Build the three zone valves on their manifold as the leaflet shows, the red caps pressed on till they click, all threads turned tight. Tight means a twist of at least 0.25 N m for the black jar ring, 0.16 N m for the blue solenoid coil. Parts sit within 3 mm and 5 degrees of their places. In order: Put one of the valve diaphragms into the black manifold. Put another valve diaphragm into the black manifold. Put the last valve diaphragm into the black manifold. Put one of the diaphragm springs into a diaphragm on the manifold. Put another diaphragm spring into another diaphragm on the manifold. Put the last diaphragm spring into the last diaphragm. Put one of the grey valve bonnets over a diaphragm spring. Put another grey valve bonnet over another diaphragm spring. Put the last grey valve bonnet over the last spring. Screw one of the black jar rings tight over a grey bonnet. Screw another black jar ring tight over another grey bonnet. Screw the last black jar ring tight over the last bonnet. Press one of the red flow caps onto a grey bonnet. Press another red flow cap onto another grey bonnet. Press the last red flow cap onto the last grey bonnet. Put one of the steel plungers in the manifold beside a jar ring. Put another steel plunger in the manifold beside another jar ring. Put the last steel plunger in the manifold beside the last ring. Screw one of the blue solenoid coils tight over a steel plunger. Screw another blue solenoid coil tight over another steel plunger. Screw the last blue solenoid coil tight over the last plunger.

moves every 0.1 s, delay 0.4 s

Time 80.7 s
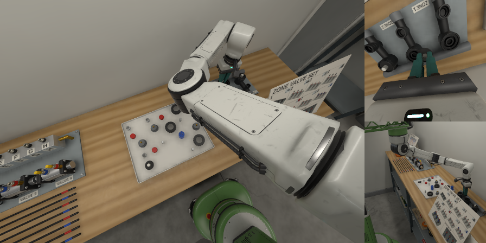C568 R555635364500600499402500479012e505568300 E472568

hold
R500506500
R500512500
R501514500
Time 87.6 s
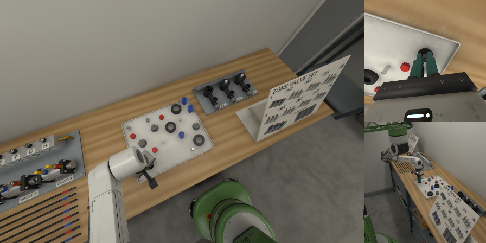C568 R459652256500600500437500423012e487565183 E472568

R500491500
hold
hold
R509488511e493494505
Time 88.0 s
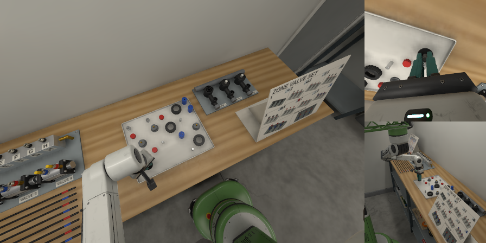C568 R459646256500600501437500423012e486562182 E472568

R518477524e487491511
R527478536
R532487542
R536494546
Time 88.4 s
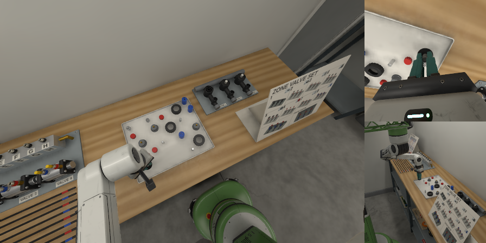C568 R459643256500600500437500423012e486561181 E472568

R536496546
R536498546e486513544
R535499546e488513547
R535500547e491514550
